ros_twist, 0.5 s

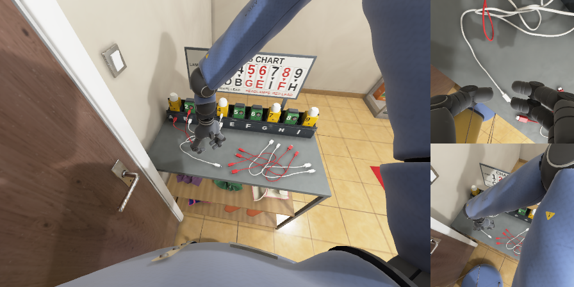R 589 49 91, 1 0 -100, 51 -86 1, 28, tips 0 -26 159, 15 24 160, -15 25 160. Base. Camera 132 0 712, 62 2 -79, 3 -100 0

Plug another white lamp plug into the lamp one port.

twist: {linear: {x: -0.063, y: -0.053, z: -0.096}, angular: {x: 0.00, y: 0.02, z: 1.40}}
gripper: {position: 0.028}
thumb: {thumb_x: 0.000, thumb_y: 0.000, thumb_z: 0.000}
index: {index_x: 0.000, index_y: 0.000, index_z: 0.000}
middle: {middle_x: 0.000, middle_y: 0.000, middle_z: 0.000}
cmd_vel: {linear: {x: 0.000, y: 0.000}, angular: {z: 0.000}}
